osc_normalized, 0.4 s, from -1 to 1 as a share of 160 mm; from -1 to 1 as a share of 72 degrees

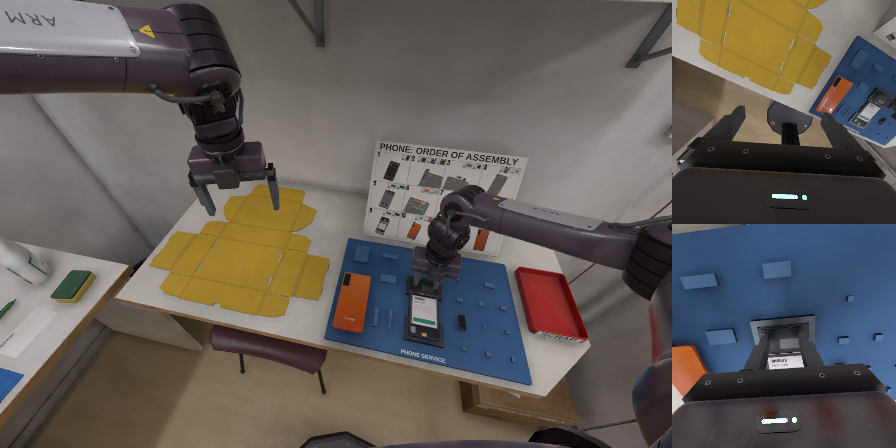R 489 -308 40, 0 0 -100, -35 -94 0, 41. L 536 111 339, 0 0 -100, 0 -100 0, 110. Base. Camera 136 -12 702, 67 -9 -74, -13 -99 0

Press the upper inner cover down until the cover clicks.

[-0.023, 0.006, -0.013, 0.000, 0.000, 0.000, 0.27, 0.000, 0.000, 0.000, 0.000, 0.000, 0.000, -1.00, 0.000, 0.000, 0.000]
